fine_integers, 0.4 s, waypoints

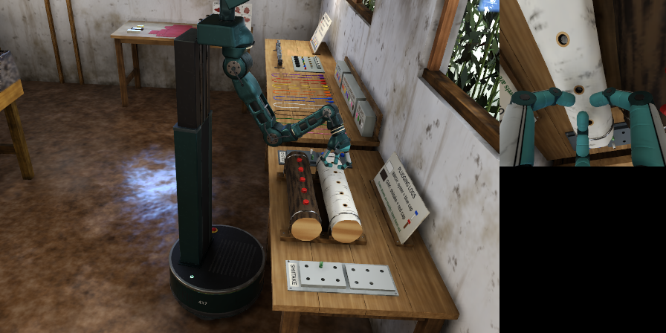R 541 -69 151, 0 0 -100, -83 55 0, 25, tips 0 -21 136, 18 10 136, -18 10 136. Base. Camera 475 -1667 1063, -16 84 -51, 98 22 5
54052,-6918,15065,14857,-27678,15,2524,0,-2130,13624,1787,1032,13611,-1804,1042,13611,0,0,0

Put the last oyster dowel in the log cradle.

48956,7637,15695,19251,-24826,43,2510,0,-2167,13575,1800,1035,13604,-1837,1014,13605,1,0,4
